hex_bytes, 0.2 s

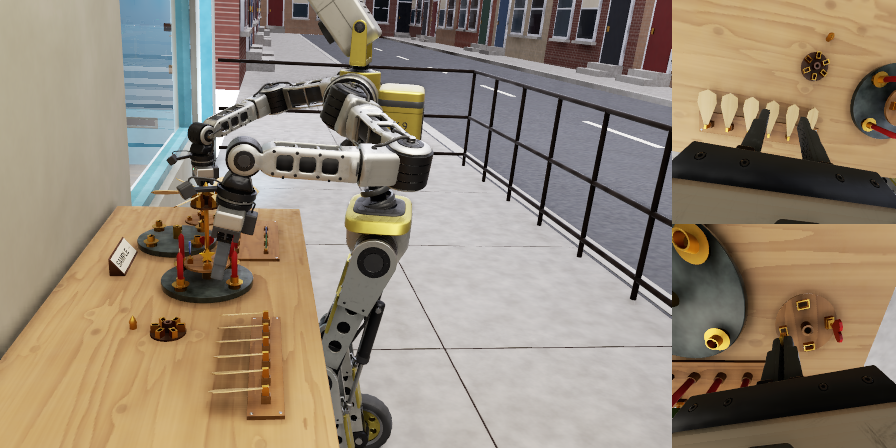R -361 547 1704, 1 100 0, -34 0 94, 3. L -187 439 1005, -21 98 -2, -6 1 100, 40. Base. Camera 610, 2 33 95, 100 -5 0

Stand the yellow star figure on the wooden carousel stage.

8017FD8517FD80481CFFA800800800800800800A2A800800800
